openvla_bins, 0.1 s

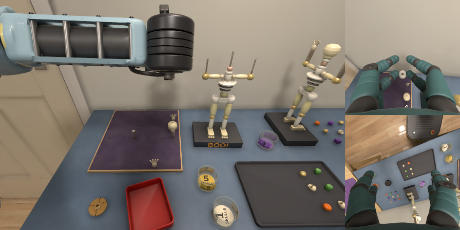R 375 6 164, 0 80 60, -94 -20 27, 112, tips 19 -66 131, 19 66 131, -19 66 131, -19 -66 131. L -22 -147 451, -9 -23 97, 100 -6 8, 14, tips 19 15 131, 19 -15 131, -19 -15 131, -19 16 131. Base. Head 20 37. Camera 403, 0 -80 -61

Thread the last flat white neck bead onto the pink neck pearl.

128 128 128 128 128 128 255 128 128 128 128 128 128 128 128 128 128 128 128 142 123 117 128 132 131 32 128 128 128 128 128 128 128 128 128 128 128 128 128 128 128 128 128
